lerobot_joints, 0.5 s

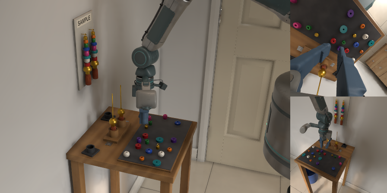R joints -13 60 92 12 29 -31, 588 158 898, -5 10 -99, -56 83 11, 24. Torso joints 364. Base. Camera -44 1178 1609, 47 -76 -45, -85 -53 1
{"j1.pos": -13.3, "j2.pos": 60.0, "j3.pos": 92.2, "j4.pos": 12.3, "j5.pos": 29.5, "j6.pos": -31.4, "grip.pos": 27, "t1.pos": 364.3, "forward.pos": 0.0, "left.pos": 0.0, "turn_left.pos": 0.0}

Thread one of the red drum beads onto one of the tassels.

{"j1.pos": -12.9, "j2.pos": 65.2, "j3.pos": 89.8, "j4.pos": 9.3, "j5.pos": 27.6, "j6.pos": -43.1, "grip.pos": 27, "t1.pos": 364.3, "forward.pos": -0.1, "left.pos": 0.0, "turn_left.pos": 0.0}
